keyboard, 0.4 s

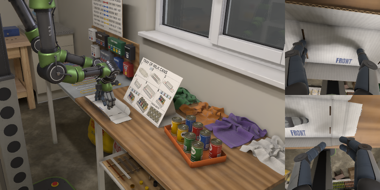R -189 757 1532, 7 100 -7, 66 -10 -75, 34, tips 0 -26 145, 12 26 147, -12 26 147. L -235 823 1690, 1 100 1, 57 1 -82, 126, tips 0 75 145, 12 -74 147, -12 -75 147. Base. Camera 1638, 1 41 91, 100 -1 0

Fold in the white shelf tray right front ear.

R> d6 f14 s58 i1 e4 j1 z2 thumb 0 -1 0 L> x9
